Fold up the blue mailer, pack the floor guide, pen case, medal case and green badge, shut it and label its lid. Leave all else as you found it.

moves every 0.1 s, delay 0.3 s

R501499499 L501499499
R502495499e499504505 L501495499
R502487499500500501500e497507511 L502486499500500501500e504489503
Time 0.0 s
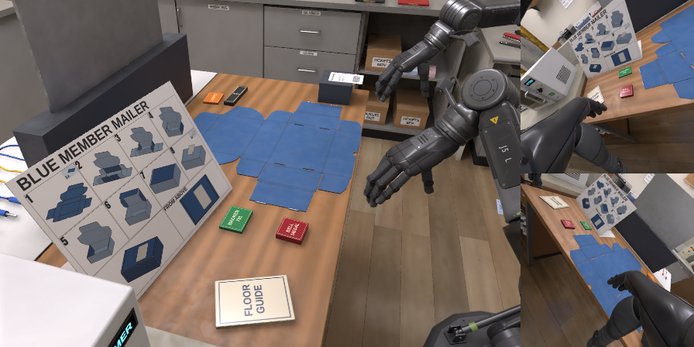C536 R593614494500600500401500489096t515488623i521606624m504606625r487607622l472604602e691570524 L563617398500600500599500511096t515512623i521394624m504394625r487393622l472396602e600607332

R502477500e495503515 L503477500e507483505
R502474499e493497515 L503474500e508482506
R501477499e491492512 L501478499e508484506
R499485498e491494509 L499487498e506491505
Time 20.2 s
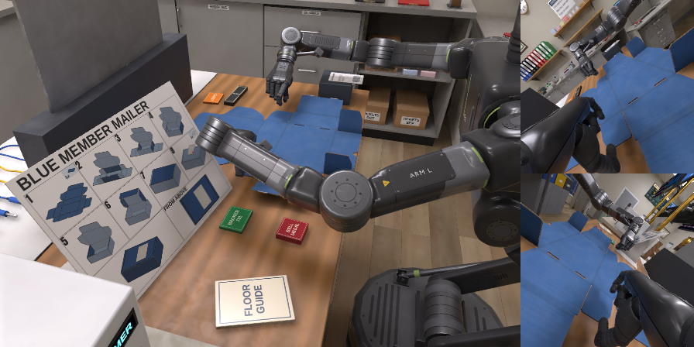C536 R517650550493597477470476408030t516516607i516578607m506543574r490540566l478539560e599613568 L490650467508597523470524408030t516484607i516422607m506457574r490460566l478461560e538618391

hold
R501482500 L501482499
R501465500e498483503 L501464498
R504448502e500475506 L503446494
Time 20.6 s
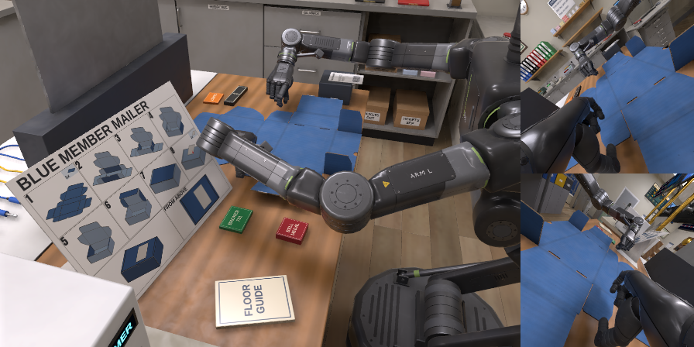C536 R517650550493597477470476408030t516516607i516578607m506543574r490540566l478539560e599614568 L490650468508597523470524408030t516484607i516422607m506457574r490460566l478461560e538619391

R512446507e504476508 L507446486
R526456518e517484516 L514457469
R540476529e531495523 L520478452
R547497535e540505525 L524497442
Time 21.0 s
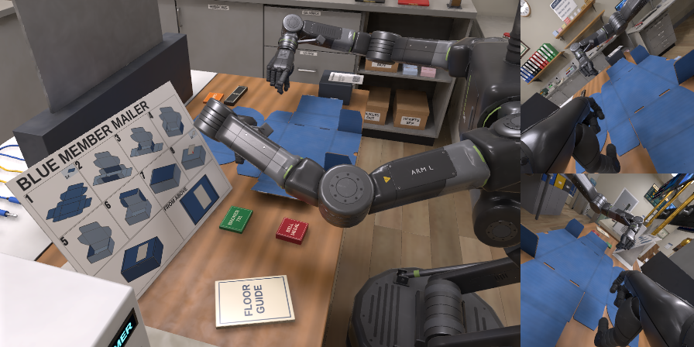C536 R518636551493597477470476408030t516516607i516578607m506543574r490540566l478539560e599609570 L491636466507597523470524408030t516484607i516422607m506457574r490460566l478461560e537614390

R545509534e539509521 L523509445
R533527525e530515513 L517527459500501499500
R518541514e519517506 L510542476
R506543504 L504545491e510516490
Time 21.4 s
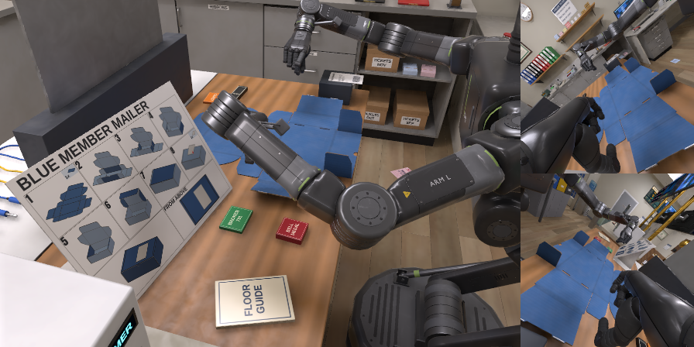C536 R533629562492597477470476408030t516516607i516578607m506543574r490540566l478539560e611605578 L498628448507597523470524408030t516484607i516421607m506457574r490460566l478461560e540612374

R501535501 L501538497e507512496
R501525499 L501527499
R501519499 L502521499
R501518498 L502519500
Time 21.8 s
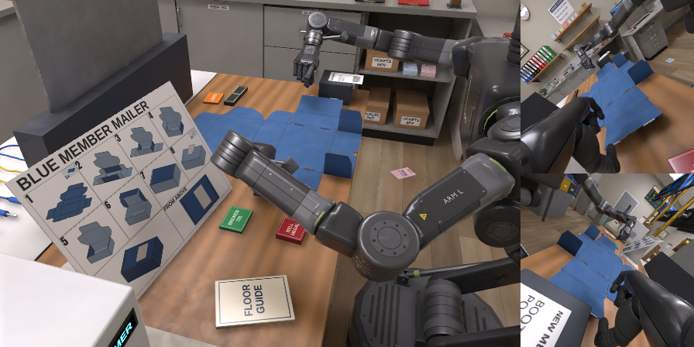C536 R540644568493597477470476408030t516516607i516578607m506543574r490540566l478539560e620611582 L501643439508597523470524408030t516484607i516421607m506457574r490460566l478461560e547618363

R500517498 L502518502
R500515497 L501515502
R500510497 L501511502
R500505495 L502505504
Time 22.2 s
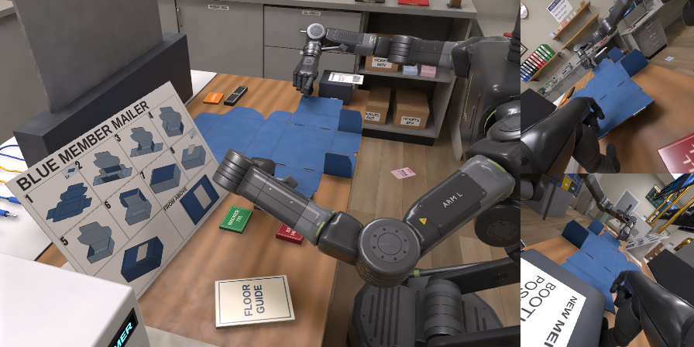C536 R540652567493597477470476408030t516516607i516578607m506543574r490540566l478539560e620615581 L502653439508597523470524408030t516484607i516421607m506457574r490460566l478461560e549621362

R499501493 L503501506
R498499492 L504501507
R498498493 L503500507
R499495496 L503498505
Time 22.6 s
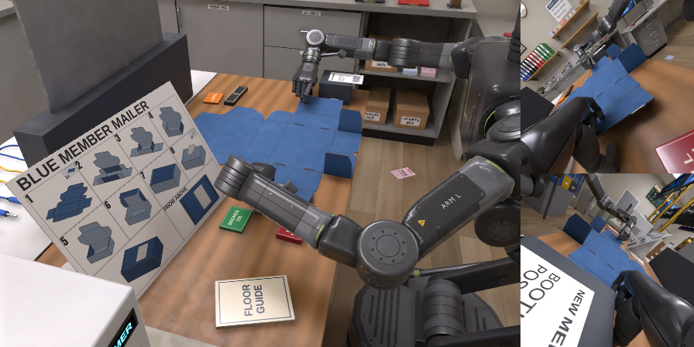C536 R540656566493597477470476408030t516516607i516578607m506543574r490540566l478539560e620617580 L502656440508597523470524408030t516484607i516421607m506457574r490460566l478461560e549623363

R500492497 L502494503501500500500
R501487498498500501500 L502488502503500499500
R501483497496500502500 L501482502504500499500
R500478495494500502500 L503478504506500498500
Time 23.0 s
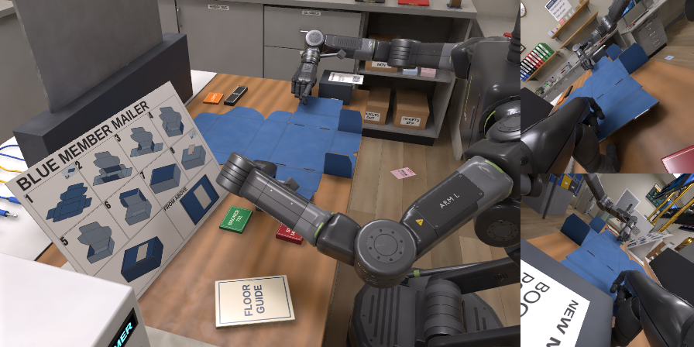C536 R539656564493597477470476408030t516516607i516578607m506543574r490540566l478539560e620617580 L503656443508597522470524408030t516484607i516421607m506457574r490460566l478461560e549624364

R498474491494500502500 L504475507506500498500
R496473487496500501500 L505474512e495493503
R495474482 L506474517e493491506
R494478478503500499500 L508477522497500501500e491489510
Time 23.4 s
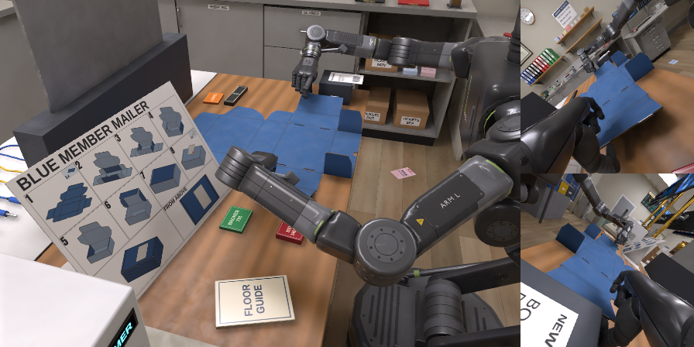C536 R538649562491595471470470409030t516516607i516578607m506543574r490540566l478539560e620617580 L503649444510595528470530409030t516484607i516421607m506457574r490460566l478461560e548623364

R493482474507500498500 L509481525494500503500
R492487471509500498500 L510487527491500503500
R493490473509500497500e489490497 L509491526491500503500
R497492486507500498500 L505492514493500502500
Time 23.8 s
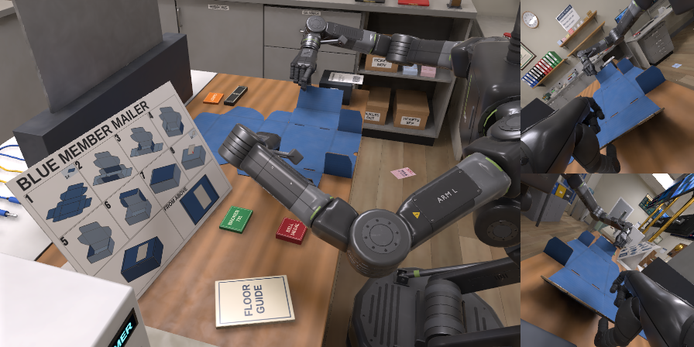C536 R536639555491596472470470409031t516515607i516578607m506543574r490540566l478539560e619614580 L506640452510596528470529409030t516484607i516421607m506457574r490460566l478461560e546620366

R501492500504500499500t501500500 L500492498496500502500
R506493515 L496492483
R508491523 L493492475
R505483523 L490483478
